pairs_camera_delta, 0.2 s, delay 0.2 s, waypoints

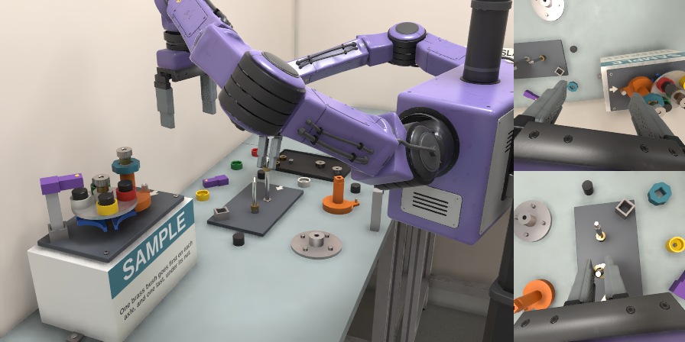R 24 -17 1375, -15 99 -4, -93 -13 34, 18. L -126 -107 1056, 2 92 40, -66 31 -69, 94. Base. Camera 653, -1 -91 -41

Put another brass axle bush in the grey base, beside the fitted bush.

R: position x=+1 y=+25 z=+10 rotation rx=-0.1 ry=+0.2 rz=+0.6 grip=-9 | L: position x=+0 y=+0 z=+0 rotation rx=+0.2 ry=-0.1 rz=+0.2 | base forward=+0 left=+0 turn_left=+0.0
